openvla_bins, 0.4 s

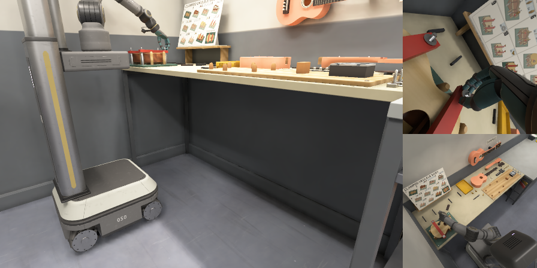R -241 -562 1546, 15 98 16, 78 -22 59, 14, tips 12 25 104, 20 50 105, 6 53 105. Base. Camera 877, -1 -95 -32

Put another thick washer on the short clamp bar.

128 128 128 128 128 128 62 128 122 129 128 132 128 128 132 129 128 128 128
